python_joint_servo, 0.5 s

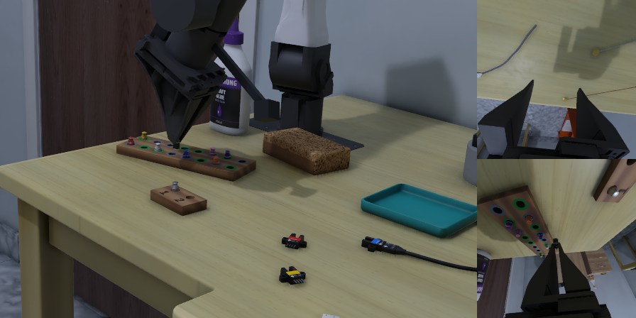R joints 16 -2 123 57 120 90, 321 -276 50, 16 -48 -87, 96 27 3, 8. L joints 2 26 72 83 93 2, 397 296 120, -3 5 -100, 0 100 5, 75. Camera 940 447 337, -67 -67 -32, -72 70 5
right.servo_j([0.273, -0.035, 2.148, 1.002, 2.096, 1.571])
right.gripper.move(0.008)
left.servo_j([0.033, 0.462, 1.264, 1.448, 1.619, 0.033])
left.gripper.move(0.075)

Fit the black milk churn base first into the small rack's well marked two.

right.servo_j([0.443, 0.213, 1.875, 1.074, 2.100, 1.694])
right.gripper.move(0.004)
